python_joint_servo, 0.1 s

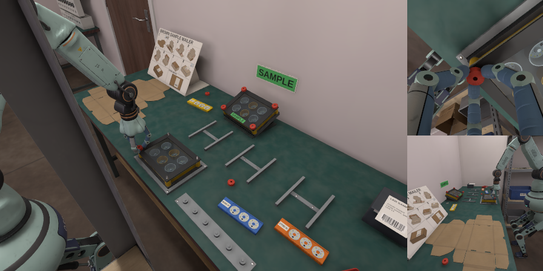R joints -9 22 119 -3 29 80, 389 68 73, 0 0 -100, 36 -93 0, 20, tips 0 -17 146, 15 9 146, -17 7 147. Torso joints 227. Base. Camera 161 -619 694, 48 59 -65, 75 -66 -4
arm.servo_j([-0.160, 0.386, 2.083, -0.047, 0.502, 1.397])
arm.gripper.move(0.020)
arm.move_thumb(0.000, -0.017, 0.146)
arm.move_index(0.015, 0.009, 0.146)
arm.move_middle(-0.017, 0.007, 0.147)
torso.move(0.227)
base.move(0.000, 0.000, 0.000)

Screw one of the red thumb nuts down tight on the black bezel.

arm.servo_j([-0.162, 0.389, 2.078, -0.051, 0.503, 1.917])
arm.gripper.move(0.005)
arm.move_thumb(0.000, -0.004, 0.140)
arm.move_index(0.001, 0.001, 0.138)
arm.move_middle(0.000, -0.001, 0.137)
